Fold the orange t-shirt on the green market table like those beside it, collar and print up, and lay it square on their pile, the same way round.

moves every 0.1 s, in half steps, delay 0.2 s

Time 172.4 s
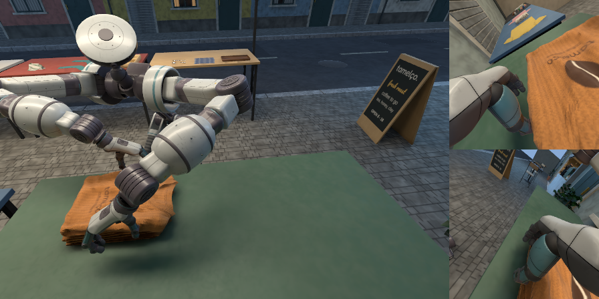C537 R402654427500600499599500513081t521508653i530608655m506609654e269574447 L415655344500600500594500533081t521493653i530392654m506392654e509575434

R502494490 L500496508
R500496489 L498498510
R500496489 L498498510
R502498487 L498496510
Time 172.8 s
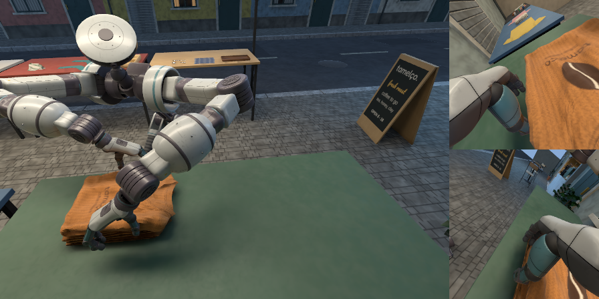C537 R403653424500600499599500513081t521508653i530608655m506609654e269575447 L415654345500600500594500533081t521493653i530392654m506392654e510575435

R502498487 L500496508
R502498487 L500496508
R502498487 L498498507
R502498487m499500500 L497496508
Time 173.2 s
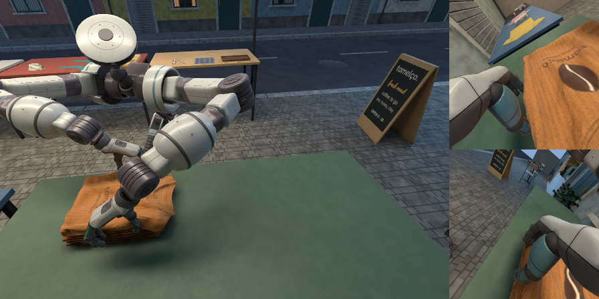C537 R403652422500600499599500513081t521508653i530608655m506609654e270575446 L414654347500600500594500533081t521493653i530392654m506392654e511574436

R500500489 L498498510
R500500489 L498498510
R500500489 L500500508
R502498487 L501500507t501500500
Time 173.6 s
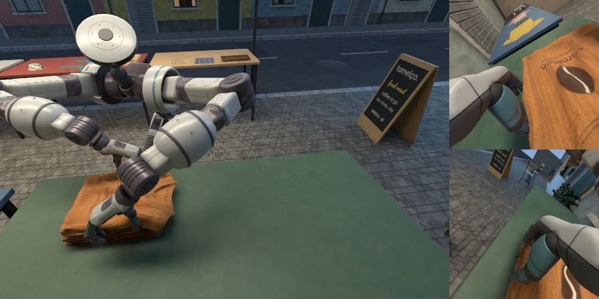C537 R403652420500600499599500513081t521508653i530608655m506609654e271576445 L414653349500600500594500533081t521493653i530392654m506392654e512574437

R502500490 L501500507
R502500493
L500500503
hold
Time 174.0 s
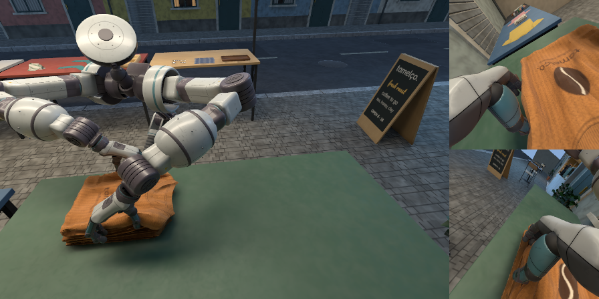C537 R404652418500600499599500513080t521508653i530608655m506609654e271577445 L414653350500600500594500533080t521493653i530391654m506392654e513574437

hold
hold
hold
hold
hold
hold
hold
hold
Rm500499500
hold
hold
hold
hold
hold
Rm500501500
hold
hold
hold
hold
Lt501500500
hold
hold
hold
hold
hold
hold
Lt500501500
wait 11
Rm500501500
R498502504t500496500i500504500m500505500 L499500496t500504500i500497500m500496500
R498502510t500492500i500508500m500510500 L500500492t500508500i500493501m500493500
R499502514t500489500i500510500m500514500 L501500486t500511500i500490501m500490500
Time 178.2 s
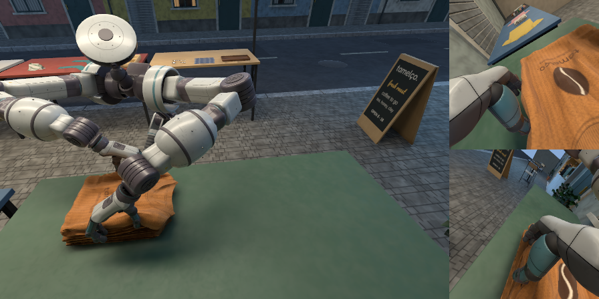C537 R404652418500600499599500513082t521507653i530609655m506610654e271577445 L414653350500600500594500533082t522493653i530391654m506391654e513574437

R499502517t500489500i500511500m500516499 L502500485t500511500i500489500m500489500
R498502518t500489500i500511500m501517499 L501500483t500510500i500490500m500489500
R496500520t500490498i500510499m501517498 L501500483t500510499m500489500
R496500522503500500500t500492499i500506499m500506500 L502500482499500501500i500494499m500492500
